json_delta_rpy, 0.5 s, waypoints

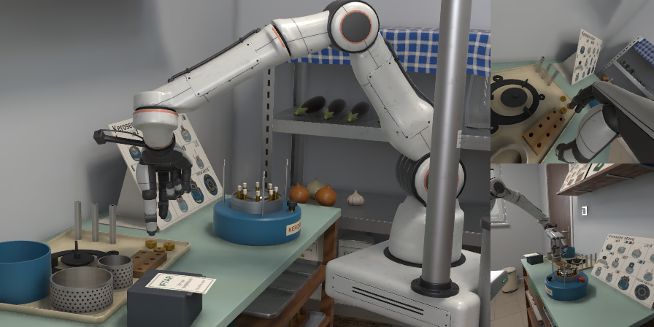R 508 369 121, 1 -3 -100, 70 -72 3, 89, tips 22 11 177, 33 121 178, 9 122 178, -14 57 94, -30 55 85. Base. Camera -789 1433 607, 68 -70 -21, -72 -70 2

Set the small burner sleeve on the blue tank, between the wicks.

{"arm": {"position": {"x": -25.2, "y": 125.1, "z": -30.9}, "rotation": {"roll": 1.2, "pitch": 0.3, "yaw": 22.5}, "thumb": {"thumb_x": 0.0, "thumb_y": 0.5, "thumb_z": 0.0}, "index": {"index_x": 0.0, "index_y": 0.2, "index_z": 0.0}, "middle": {"middle_x": 0.0, "middle_y": -0.1, "middle_z": 0.0}, "ring": {"ring_x": -0.1, "ring_y": 0.0, "ring_z": 0.7}, "little": {"little_x": 0.3, "little_y": 0.0, "little_z": 0.1}}, "base": {"forward": 0.1, "left": -0.1, "turn_left": 0.0}}
